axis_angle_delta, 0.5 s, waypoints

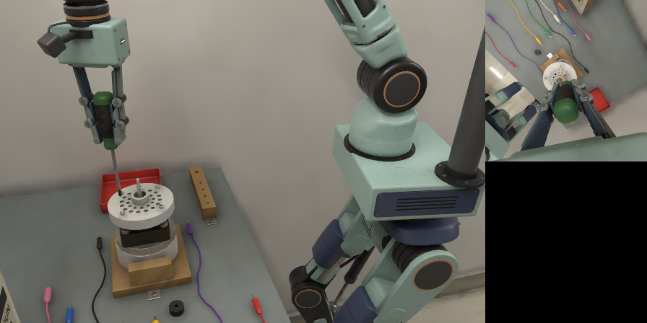R 564 130 313, 0 1 -100, 98 -21 -1, 26. Base. Camera 385 810 642, -6 -86 -51, -100 7 0

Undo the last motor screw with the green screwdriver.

position: 0.6 -1.6 0.2; rotation: -0.01 0.01 -1.00 60.6; gripper: 0.0
base: 0.0 0.0 0.0
